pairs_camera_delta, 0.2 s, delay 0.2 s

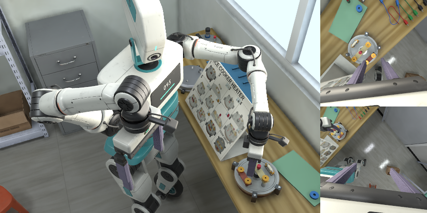R -42 152 895, 6 69 72, -54 63 -56, 128. L 347 228 1306, 6 69 72, -30 70 -65, 56. Base. Camera 1299, -6 -69 -72

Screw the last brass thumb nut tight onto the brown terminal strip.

done
